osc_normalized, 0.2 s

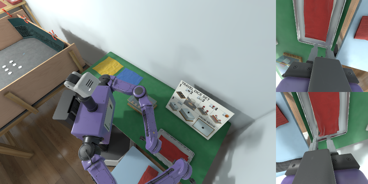R 602 -267 121, 12 16 -98, 60 77 20, 31. L 452 -153 119, 11 17 -98, -60 -77 -20, 29. Base. Camera 387 -357 1146, -7 53 -84, 100 6 -4

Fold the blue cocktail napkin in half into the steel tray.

[-0.099, 0.077, 0.076, -0.048, 0.033, -0.114, 0.33, -0.050, 0.140, 0.076, -0.050, 0.035, -0.106, 0.29, 0.000, 0.000, 0.000]
